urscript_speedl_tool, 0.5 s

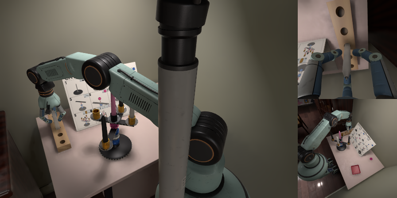R -422 665 701, 1 100 1, -99 1 16, 31, tips 0 -24 146, 20 12 146, -20 12 146. Base. Camera 769, 4 59 80, 100 -7 0

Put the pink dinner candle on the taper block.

speedl(in_tool([-0.002, -0.002, -0.117, 0.00, 0.01, 0.01]), a=5)
rq_move(191)
set_thumb([0.000, 0.000, 0.000])
set_index([0.000, 0.000, 0.000])
set_middle([0.000, 0.000, 0.000])
set_base([0.000, 0.000, 0.000])
